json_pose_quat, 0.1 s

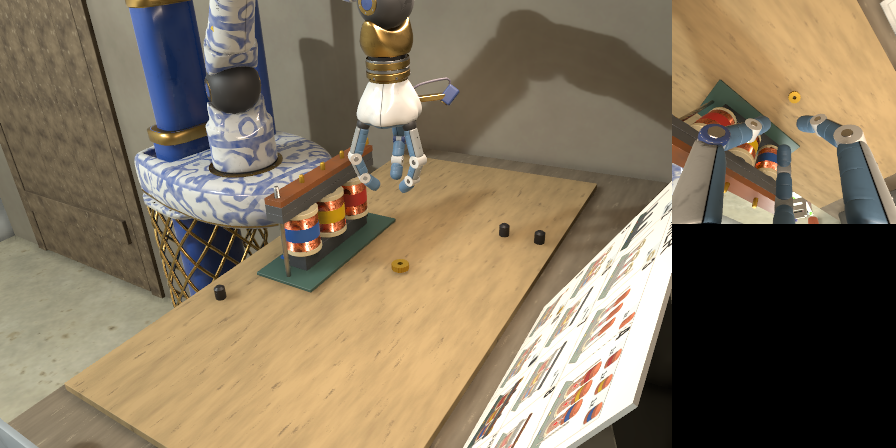R 527 -61 161, -1 0 -100, 43 -90 0, 35, tips 0 -26 146, 22 12 147, -22 13 146. Base. Camera 1045 -654 498, -66 60 -46, 70 71 -9
{"arm": {"position": [0.527, -0.061, 0.161], "rotation": [0.001, -0.975, -0.221, 0.006], "gripper": 0.035, "thumb": [0.000, -0.026, 0.146], "index": [0.022, 0.012, 0.147], "middle": [-0.022, 0.013, 0.146]}, "base": [0.000, 0.000, 0.000]}

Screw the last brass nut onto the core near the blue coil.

{"arm": {"position": [0.543, -0.070, 0.125], "rotation": [-0.002, -0.914, -0.406, 0.002], "gripper": 0.036, "index": [0.022, 0.013, 0.146]}}
